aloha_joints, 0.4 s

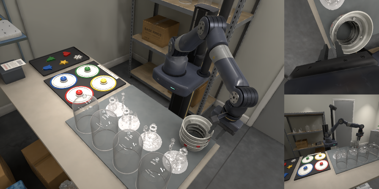R joints -54 55 48 -5 82 55, 414 465 127, 1 -12 -99, 0 -99 12, 25. Torso joints 518. Base. Camera 1031 569 763, -58 -49 -65, -69 72 8
[-0.950, 0.966, 0.832, -0.079, 1.437, 0.962, 0.23, 0.518, 0.000, 0.000, 0.000]

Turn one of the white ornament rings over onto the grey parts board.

[-0.942, 0.966, 0.858, -0.081, 1.411, 0.957, 0.23, 0.518, 0.000, 0.000, 0.000]
